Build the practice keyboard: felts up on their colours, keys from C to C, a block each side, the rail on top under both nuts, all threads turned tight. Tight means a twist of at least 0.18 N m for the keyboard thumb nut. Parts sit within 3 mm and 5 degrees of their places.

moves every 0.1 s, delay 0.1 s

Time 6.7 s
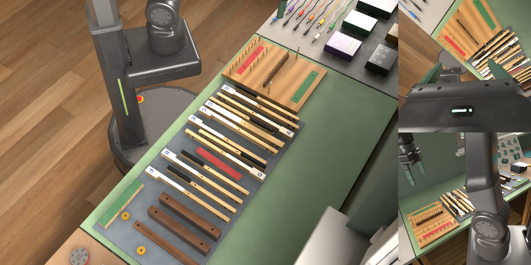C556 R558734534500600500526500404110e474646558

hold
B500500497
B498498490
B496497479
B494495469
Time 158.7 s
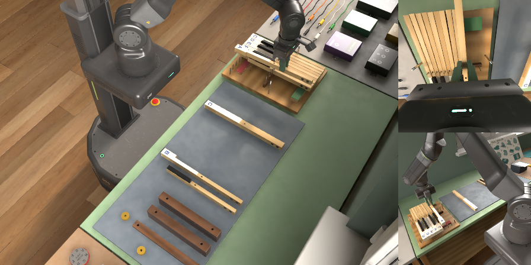C556 R574791517504600497442500419011e506669533

R498504500
R499504500
R499504500
R499503500
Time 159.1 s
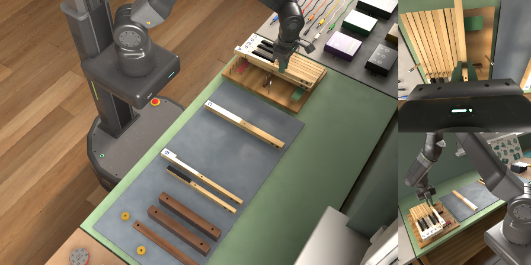C556 R574794517504600497442500418011e507670533

R498503500
R498504500
R499504500
R499504499
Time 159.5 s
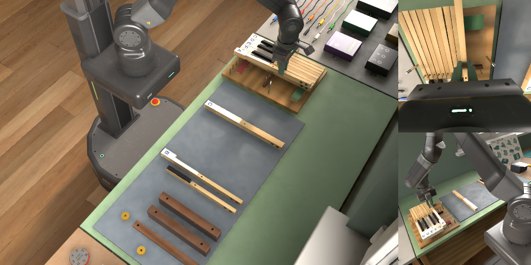C556 R574796517504600497442500418011e508671533

R499503499
R499503500
R499504500
R498504500
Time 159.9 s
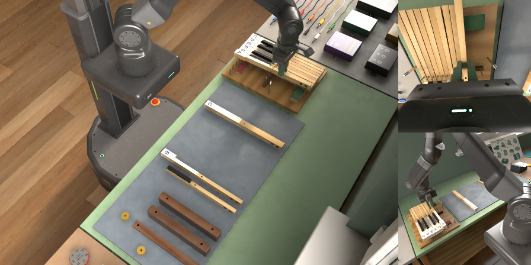C556 R574798517504600497442500418011e510672533

R498504500
R499504500
R499503500
hold
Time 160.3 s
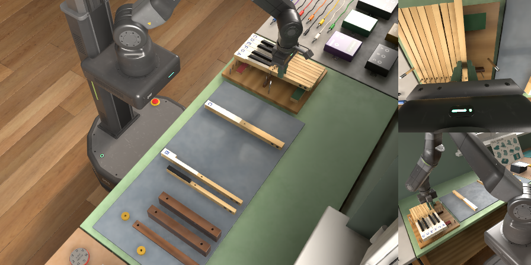C556 R574800517504600497442500418011e511673533

hold
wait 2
R499499500499500500510
R499499500499500500505
hold
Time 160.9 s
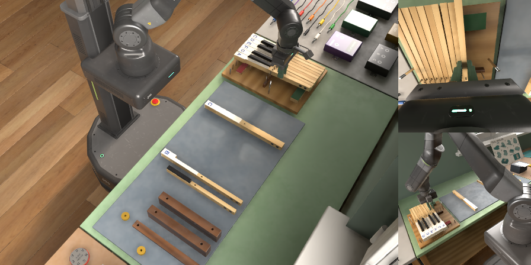C556 R574800517504600496442499418011e511673534

hold
hold
hold
hold
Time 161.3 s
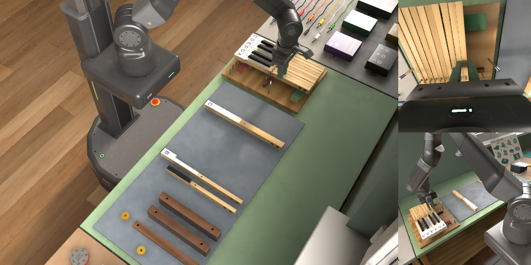C556 R574800517504600496442499418016e511673534

hold
hold
R498499499
hold
R498498499
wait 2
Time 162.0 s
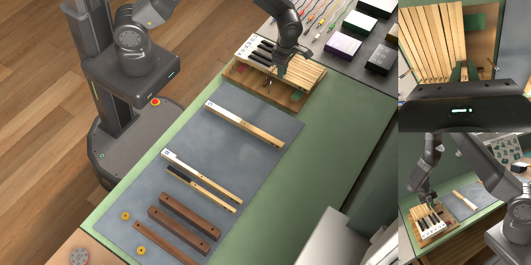C556 R574800517504600496442499418016e511673534

hold
R498487499
R497475498
R491474490
R483481480
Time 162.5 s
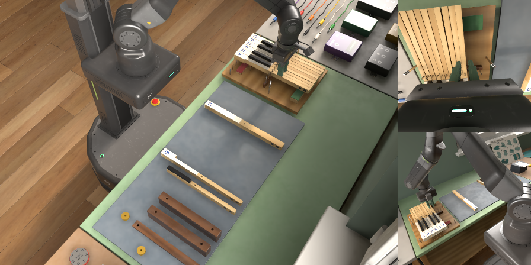C556 R573793516504600496442499418016e505669532

R475490470501500500500
R469496463
R466499459
R465499459500501501500
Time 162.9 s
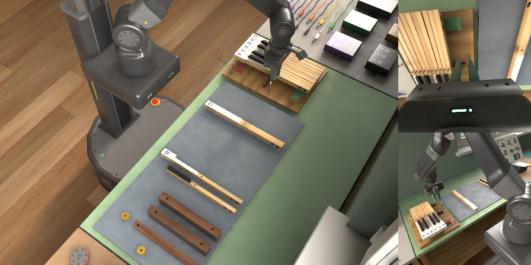C556 R561790501504600497442500418016e498664524

R465500459
R465499459500500501500
R465499459
R466499459500500501500
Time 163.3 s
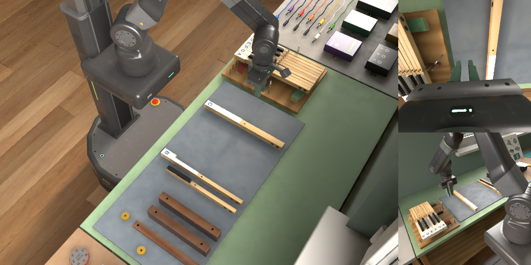C556 R548790485503600498442500419016e493661517

R466499459
R465500459500500501500
R465500459
R466499459
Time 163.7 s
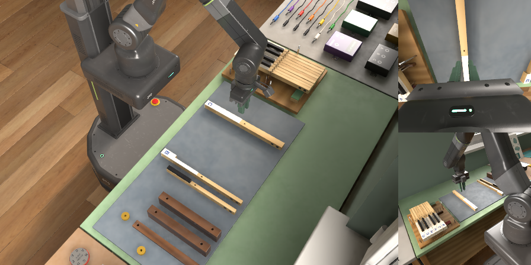C556 R531790464502600499442500419016e486660505

R466499459500500501500
R466499459
R466500459500500501500
R466500459
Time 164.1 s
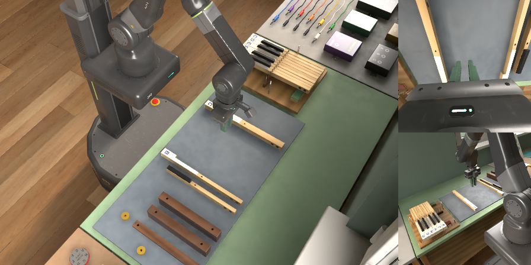C556 R516789446501600499442500419016e480661495

R466499459500501501500
R466499460
R466500460500500501500
R467500461
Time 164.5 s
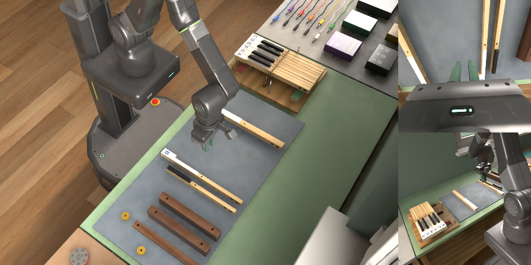C556 R500790427500600500441501419016e474664484

R472501467
R478504474
R485512483
R491519490
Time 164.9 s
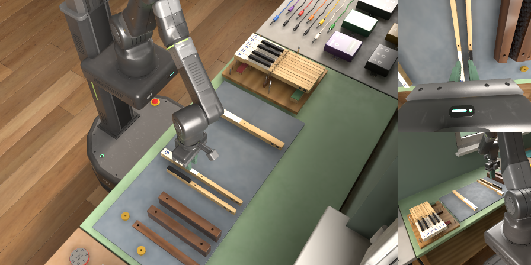C556 R489791413500600501441501419016e471668475

R496521495
R498518499
R499510501
hold
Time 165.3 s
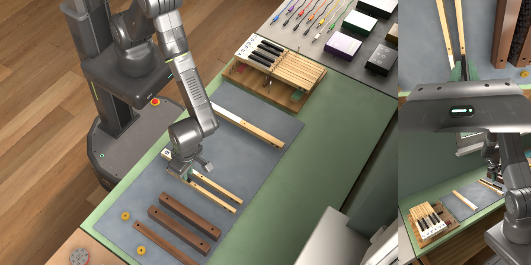C556 R487800411500600500441500419016e473672470

R500500502
hold
R500500501
R500504501
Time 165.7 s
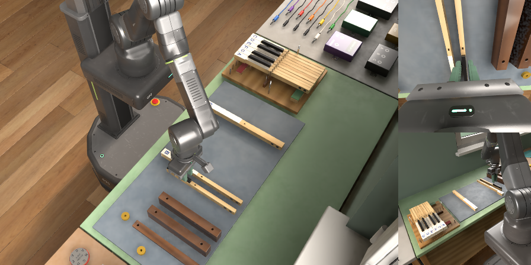C556 R487801411500600500441500419016e473672470

R500509502
R500510502
R500508501
R500507501
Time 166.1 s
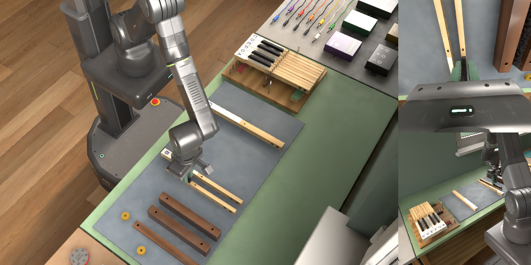C556 R487805412500600500441500419016e474674468

R500507501
R499504501
hold
R500499501
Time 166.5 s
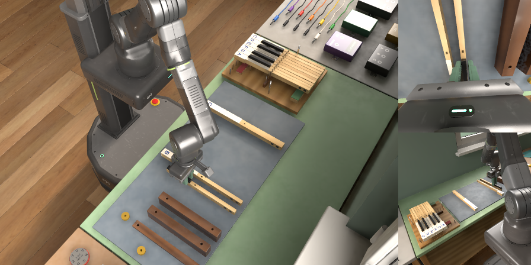C556 R487807412500600500441500419016e475675467

R500499501500500500483
hold
hold
hold
hold
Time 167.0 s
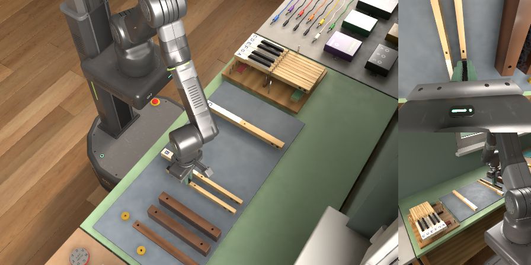C556 R487807411500600500441500419010e475675467

hold
hold
hold
R501499502
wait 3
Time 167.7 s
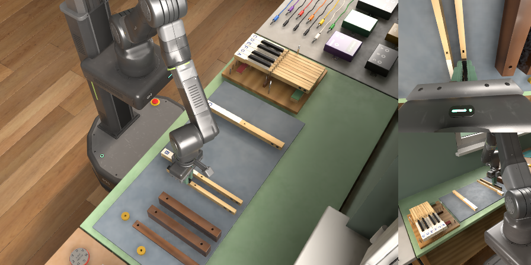C556 R488807412500600500441500419010e475675467

R500487502
R500474502
R500466501
R500464501
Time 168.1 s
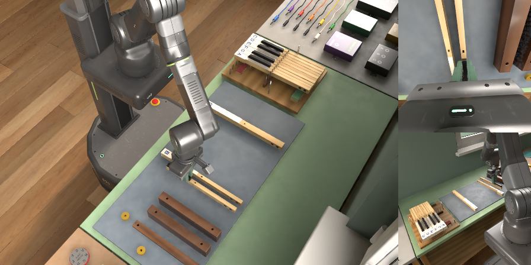C556 R488800412500600500441500419010e472670472

R503464506
R507467512
R513477523
R520487533
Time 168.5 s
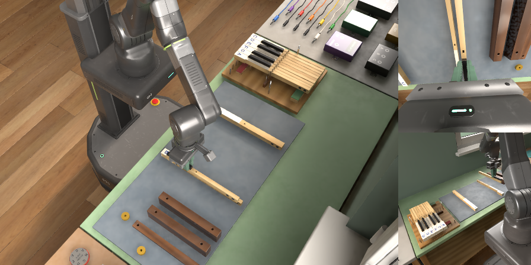C556 R490785415500600500441500419010e470663482

R525493540
R526497543499500499500
R526499545
R527499545
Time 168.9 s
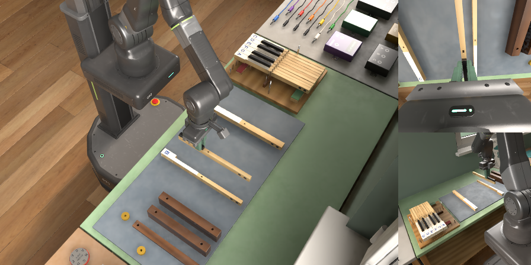C556 R501783433500600499441499419010e473658494

R527499544
R526499544500499499500
R526499544
R527499544
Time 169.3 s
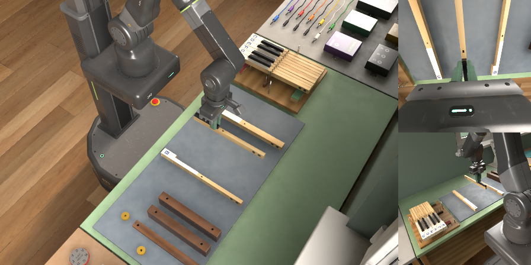C556 R513783453500600499442499419010e476656505

R527500544
R527500544500500499500
R527499544500500498500
R527499544
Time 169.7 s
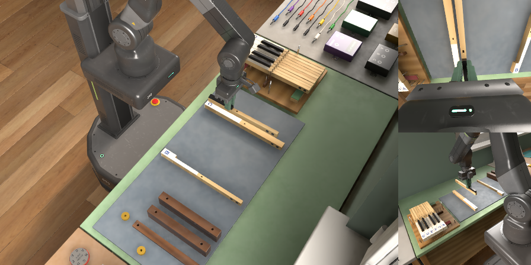C556 R525783472501600498442499419010e479655514

R527499544
R527499544
R527499544
R527499544500500499500
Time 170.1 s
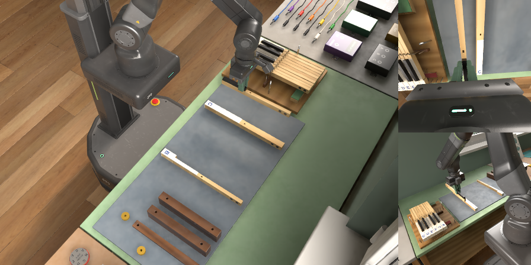C556 R538783492501600498442499419010e483655523

R527499543
R527500543
R525500541
R522500537500499499500
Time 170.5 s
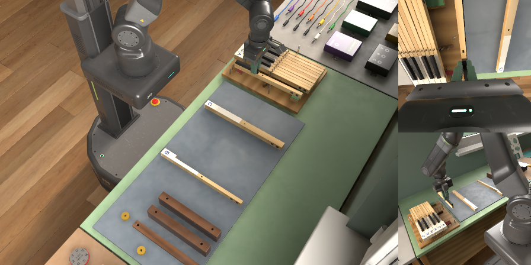C556 R550783512502600498442499419010e488658532

R518504529
R513509521
R507514512
R503515506
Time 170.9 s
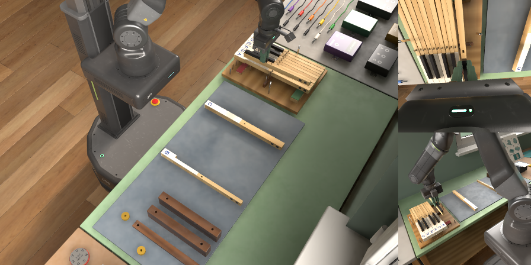C556 R557786523502600497443499418010e494661536

R501509502
hold
hold
hold
hold
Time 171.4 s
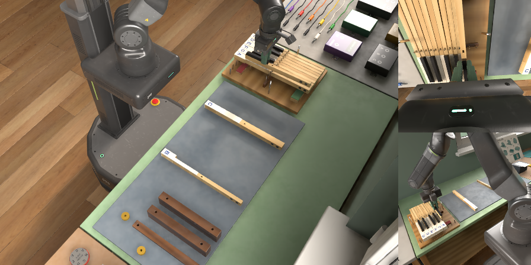C556 R558790524502600498443500418010e496662537

R498499499
R498499498
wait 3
R499500500
R498501500
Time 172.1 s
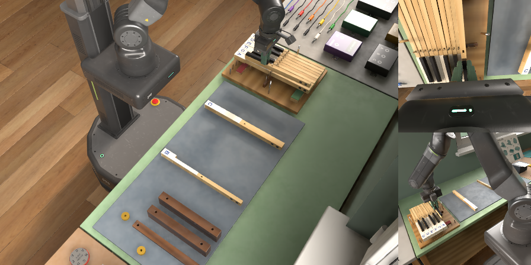C556 R558790524502600498443499418010e496662537

R498502500500501500500
R499503500
R499504500
R499504500
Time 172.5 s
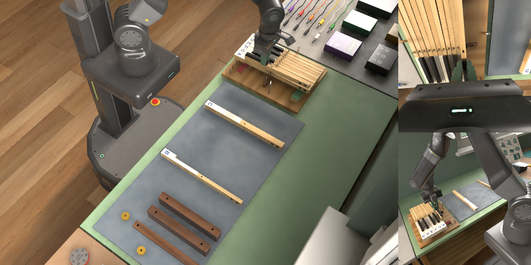C556 R557791524502600498442499419010e497663537

R499504500
R499505499
R499505499
R499504500
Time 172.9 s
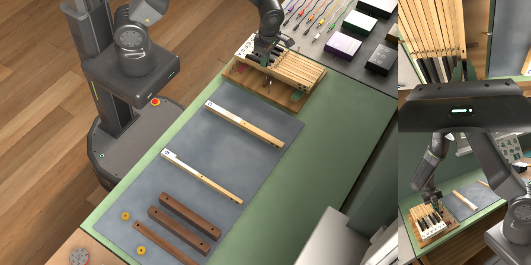C556 R557794524502600498442499419010e499664537

R499504500
R499504500
R499504499
R499504499
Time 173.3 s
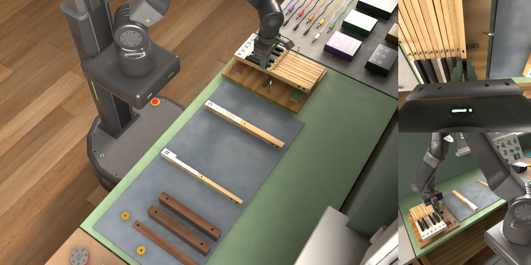C556 R557796524502600498442499419010e500665537

R499504500
R499505500
R499505500
R499504500
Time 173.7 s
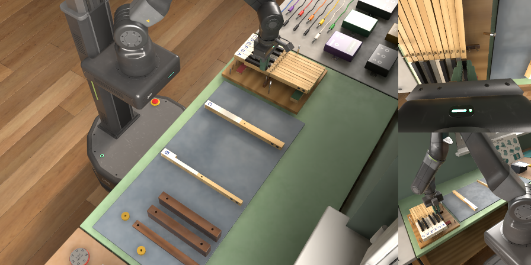C556 R557799524502600498442499419010e502666537

R499503500
hold
hold
R499499499500500500510
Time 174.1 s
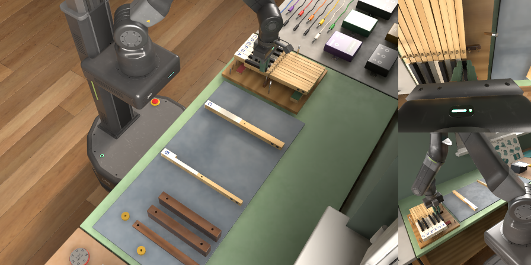C556 R557800524502600498442499419010e503667537

R499499499500500500505
hold
hold
hold
hold
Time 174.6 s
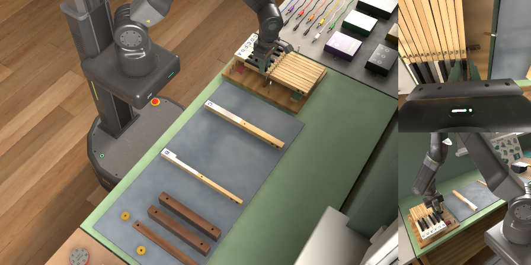C556 R557800524502600498442499419015e503667537

hold
hold
R499487500
R498475497
R493475489
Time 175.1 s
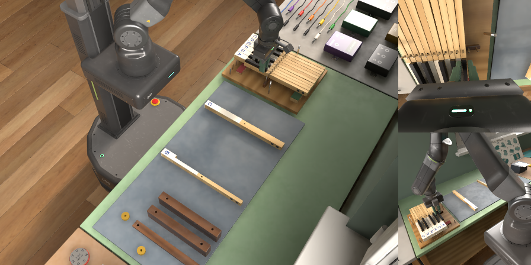C556 R558796524502600498442499419015e499664537

R489482478
R485490466
R481496457501500500507
R479499453
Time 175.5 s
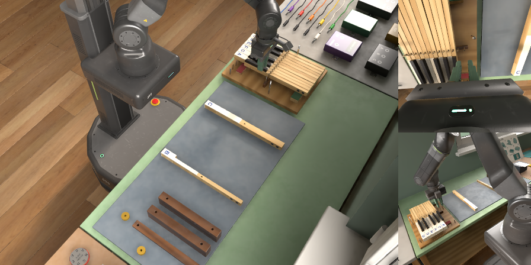C556 R552790512502600498442500419015e493660529

R478500452
R478500452
R478499453
R479499453500500501500
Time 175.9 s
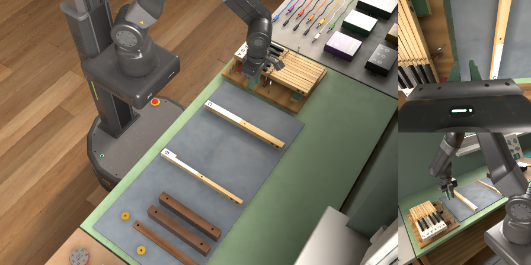C556 R543790491502600499442501419022e490659519

R479499453
R478500452
R478500452
R479499453499501501500
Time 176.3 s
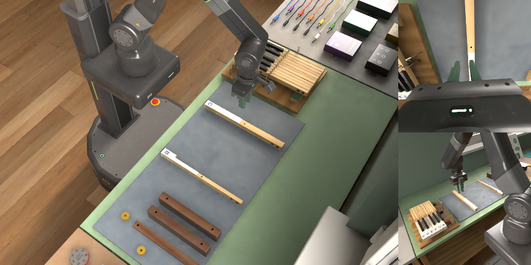C556 R533790470502600500442501419022e487660507

R479499453499501501496
R479500453500500501500
R479500453
R479499453
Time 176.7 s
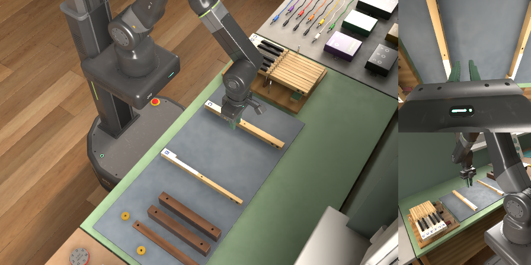C556 R524790448501600500442501419018e485663496

R479499453
R479499453
R479500454
R480500457500500501500
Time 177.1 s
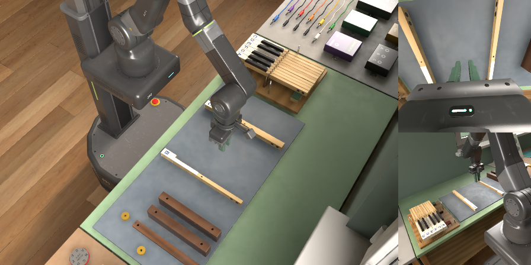C556 R515790427501600500442500419018e482667484

R482501461
R486506470
R491512480
R495518489
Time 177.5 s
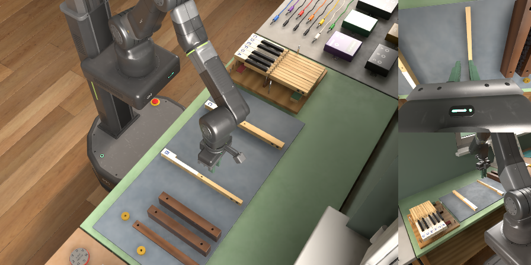C556 R508792411500600501442501419018e481673474

R497522495
R499522499
R500519501
R500510502
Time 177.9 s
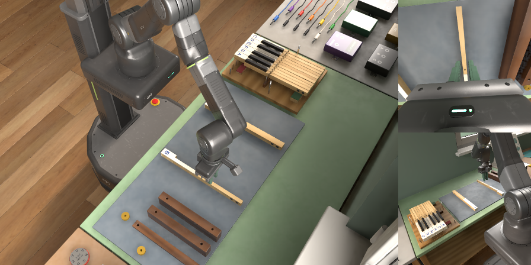C556 R507802409500600501442500419018e484678469

hold
R500499501
hold
hold
